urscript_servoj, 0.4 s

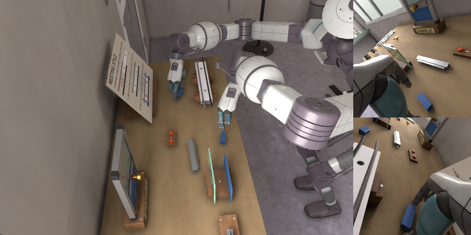R joints 106 46 -59 86 94 -72 -31, 838 -204 22, 0 0 -100, 42 91 0, 47, tips 22 11 154, 22 104 155, 9 55 93. L joints 151 32 -108 120 86 -107 145, 645 108 104, 1 0 -100, -46 -89 0, 48, tips 21 -11 153, 21 -104 155, 9 -54 93. Torso joints 289. Base. Camera 810 964 1024, 3 -70 -71, -99 5 -10
servoj([1.8421, 0.8043, -1.0331, 1.5096, 1.6329, -1.2641, -0.5344]) # right
rq_move(153) # right
set_thumb([0.022, 0.011, 0.154]) # right
set_index([0.022, 0.104, 0.155]) # right
set_middle([0.009, 0.055, 0.093]) # right
servoj([2.6378, 0.5637, -1.8798, 2.1013, 1.4980, -1.8730, 2.5273]) # left
rq_move(153) # left
set_thumb([0.021, -0.011, 0.153]) # left
set_index([0.021, -0.104, 0.155]) # left
set_middle([0.009, -0.054, 0.093]) # left
set_torso([0.289])
set_base([0.000, 0.000, 0.0000])

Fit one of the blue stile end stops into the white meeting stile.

rq_move(170) # right
set_thumb([0.022, 0.016, 0.154]) # right
set_index([0.022, 0.097, 0.155]) # right
rq_move(152) # left
set_index([0.021, -0.105, 0.155]) # left
